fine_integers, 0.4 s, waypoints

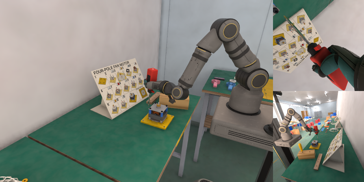R 525 94 236, 59 -81 2, 81 59 2, 8, tips 13 24 100, 14 48 102, 3 40 104. Base. Camera 139 938 577, 44 -80 -40, -87 -49 1
52499,9391,23599,7304,14141,-7241,754,1296,2388,10027,1380,4812,10215,344,3992,10376,0,0,0

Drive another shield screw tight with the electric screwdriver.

51931,4485,26060,7812,13960,-7824,0,1339,4384,9529,1703,3260,9642,433,3033,9915,-9,-12,1
